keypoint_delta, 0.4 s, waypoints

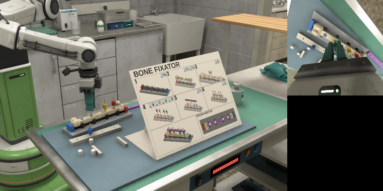R -204 504 1122, 0 100 0, 7 0 100, 15. Base. Camera 599, 0 38 93, 100 0 0

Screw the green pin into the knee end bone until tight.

R500506501502501514500501485 B500500500
